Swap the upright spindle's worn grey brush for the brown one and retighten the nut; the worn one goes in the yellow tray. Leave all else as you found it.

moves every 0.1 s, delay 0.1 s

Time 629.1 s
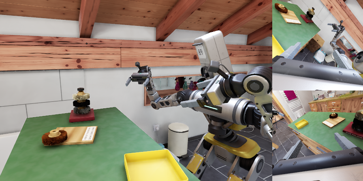C512 R499546511470535411406505534110e542593574 L550536400447535577564457563110e619576352

hold
R500498500 L500498500
R500494500e500494500 L500494500e500494500
R500488500e500488500 L500488500e500487500
R500482500e500482500 L500482500e500482500
R500477500e499477501 L500477500e499478500
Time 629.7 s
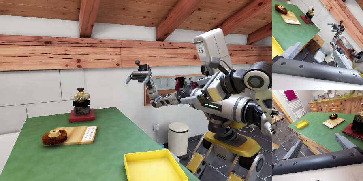C512 R499541511470535411406505534110e542588574 L549531400447535577564457563110e618571352

R500475500e499475501 L500475500e498477500
R500476500e499477500 L500476500e499477500
R500478500e500479500 L500478500e500478500
R500480500e500480500 L500479500e500479500
R500481500e500481500 L500481500e500481500
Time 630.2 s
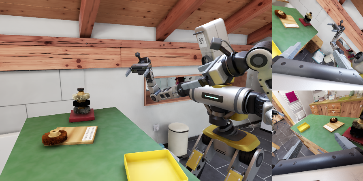C512 R499530511470535411406505534110e541578575 L550519400447535577564457563110e618561352

R500482500e500482500 L500482500e500482500
R500482500e500482500 L500483500e501483500
R500482500e501482500 L500482500e501482500
R500479500e500480500 L500479500e500480500
R500481500e500481500 L500480500e500480500
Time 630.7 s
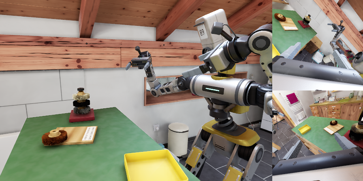C512 R499519511470535411406505534110e541565575 L549508400447535577564457563110e618549352

R500482500e500482500 L500482500e500481500
R500482500e500482500 L500482500e500482500
R500482500e500482500 L500482500e500483500
R500483500e501483499 L500483500e500483500
R500482500e501482499 L500482500e501482500
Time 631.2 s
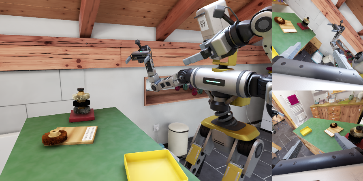C512 R499509511470535411406505534110e541556575 L549498400447535577564457563110e618539352

R500483500e502483499 L500483500e503482500
R500488500e502488499 L500489500e503487500
L500495500
hold
hold
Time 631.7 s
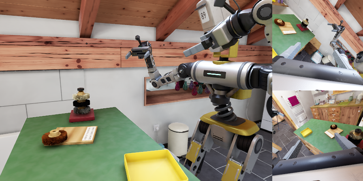C512 R499504511470535411406505534110e542550574 L550493400447535577564457563110e619534352

hold
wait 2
B500500498
B499500492
B498500485
B496500478
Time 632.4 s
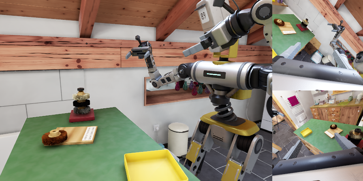C512 R499504512469535412406505535110e543550575 L549493400448535578565457563110e617534352

R501499501 B496500472
B495500466
R500500501 B494500460
L500500501 B493500453
L500500501 B492501447
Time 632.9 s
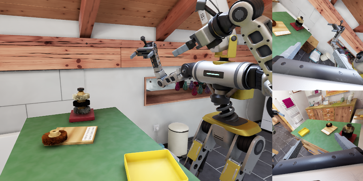C512 R508504529458535416412505547110e561551587 L542493412458535584572457554110e602534355

B491501443
B491501438
B490500433
B490500429
L500499501 B489501426
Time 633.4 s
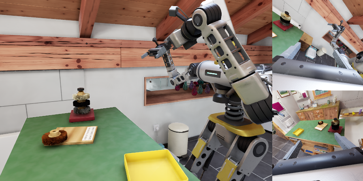C512 R524504552442535427423505563110e586551597 L535493431476535591582457538110e584534362

R501500500 B489501422
B488501419
B488501417
B487501415
R500499500 B487501414
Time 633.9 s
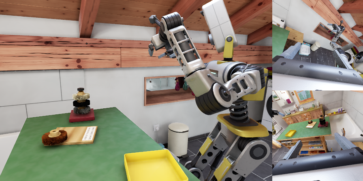C512 R560504582421535449447505585110e637551605 L531493463506535594590457510110e553534385

B487501414
B487501414
B487501414
B488501415
B488501416
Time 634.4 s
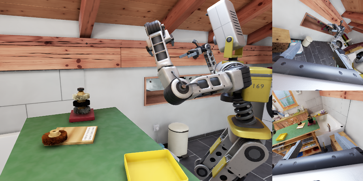C512 R599504597410535473473505596110e675551598 L537493492533535588589457484110e537534407

B488501418
B488501421
B489501424
B489501427
B490501431
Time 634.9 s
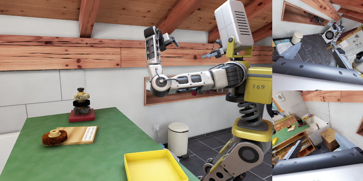C512 R641504600406535501503505600110e714551579 L551493518557535574580457459110e526534438

B491500436
R499500500 B492500441
B492500446
B492501451
B493500456
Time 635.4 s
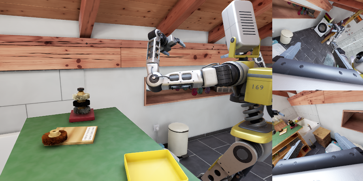C512 R676504594410535525528505596110e743551553 L569493537574535558567457440110e525534466

R499500500 L499500499 B495500462
B496500469
B496500476
B497500483
R499500500 L500500499 B498500489
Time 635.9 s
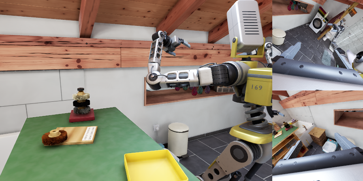C512 R692504587413535535539505592110e753550540 L578493543580535548560457432110e526534478

B500500496
B504500504
B511500515
B520501525
L498501501 B528501535
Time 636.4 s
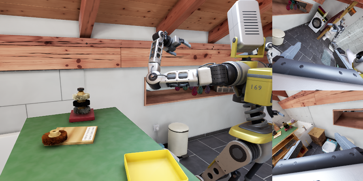C512 R691504588413535535539505592110e752550543 L578493544580535549560457433110e525534478

R498500501 B535501545
R498500501 B541502554
B547503561
B552503568
B556504573
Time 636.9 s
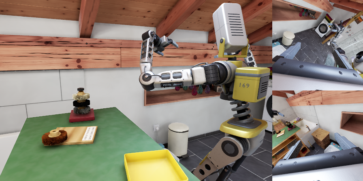C512 R653504613408535517520505598110e718550584 L551493546569535564572457446110e512534470

L499500500 B559504577
B561505580
R499500500 B563505582
B563505582
B561504580
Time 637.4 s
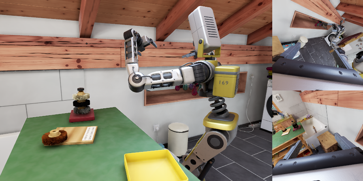C512 R591504633407535489491505599110e661550625 L513493540547535581585457469110e497534455

B559504577
B556504573
B551504567
B546503561
B540502553
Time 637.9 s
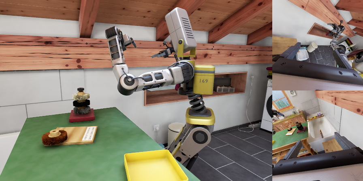C512 R531504635413535465464505593110e603550645 L480493524524535591590457493110e489534439

B534501544
R502500500 L501500501 B527501534
B519500525
B510500515
R502499501
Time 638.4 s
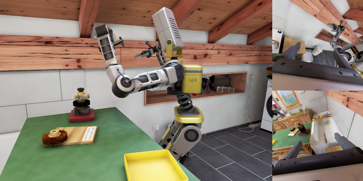C512 R501504630419535453452505587110e575550650 L466493513511535593590457505110e487534431

hold
hold
hold
hold
hold
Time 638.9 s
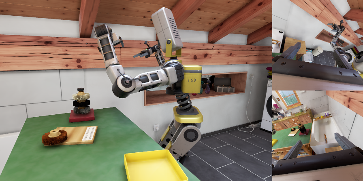C512 R501504630419535453452505587110e575550650 L466493513511535593590457506110e487534431

R498506500 L496503499498498503460
R494515500501500499500 L492507499496496506460
R488528498501501498500 L486512498493494509460
R482538495502501497500 L482516497490493511487
R476543488502501497500 L479518496488492512500
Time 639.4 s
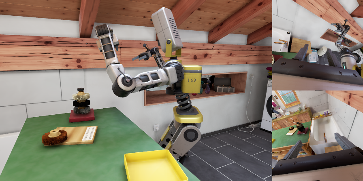C512 R498512629419537454452505588110e576554648 L462497512501543590593467514058e487533430

R473545481503501497500 L478518496487492512500
R471542475503501496500 L478519496486493511500
R470539471503501496460 L478519496485493510500
R470535467502501496460 L478520495484493509500
R470531463502501496460 L478520494483494508500
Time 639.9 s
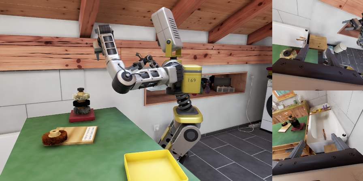C512 R481536615422545458454503589070e578560645 L449508509478564573594494534058e487527430

R469527461502501497460 L478521494483495507500
R470524461502501497460e485456521 L478520494483495505500
R477518468502501497470e485451520 L483516495486496503500
R484512477e484460513 L488511496490497501500
R488508484501501499500e482481506 L491508497492498501500
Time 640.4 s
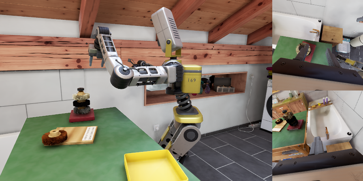C512 R468548597424551460455502589000e570540653 L440517506468580551591511540058e485523433

R488508486e479501501 L491508498493498501500
R486509483501501498500e469520495 L490510497492499500500
R480513472501501497500 L485515495488498498500
R473516461502501497500 L479520494484497497500
R470517455502501497500 L476523494482498495500e492484520
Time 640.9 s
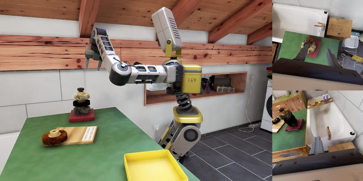C512 R459554583425555463457502590000e550553647 L433524504468589533590517541058e482520439

R470516453502501497500 L476524493482498493500e494479520
R472515452502501497500 L477524492484498490500e495479522
R472514453502501496500 L477525493486499488500e492485531
R471513453502500496500 L479525494488499486500e493488535
R471513453502500497500 L483525495490499486500e494491537
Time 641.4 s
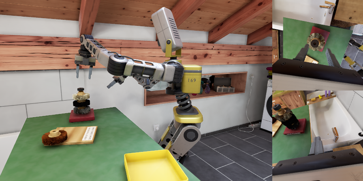C512 R444562558428561466458501591000e522564626 L420538500488599506592509538058e478511454

R472512453502501497500 L489519497494499489500
R472512453501501497500 L495514498497500492500
R474511455501501497500
R477510460501501498500 L500502500499500499500
R483507471501500498500
